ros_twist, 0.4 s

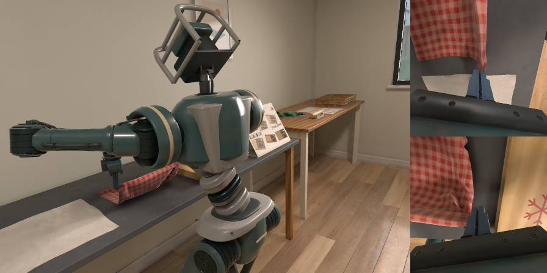R 390 -137 917, 13 1 -99, 29 -96 3, 2. L 384 184 912, 13 0 -99, -93 34 -12, 2. Base. Camera -569 630 1336, 68 -69 -25, -73 -68 -8

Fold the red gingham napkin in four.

right_twist: {linear: {x: -0.124, y: 0.000, z: -0.106}, angular: {x: -0.01, y: 0.18, z: 0.07}}
right_gripper: {position: 0.005}
left_twist: {linear: {x: -0.122, y: 0.000, z: -0.102}, angular: {x: 0.01, y: 0.17, z: -0.07}}
left_gripper: {position: 0.000}
cmd_vel: {linear: {x: 0.000, y: 0.000}, angular: {z: 0.000}}
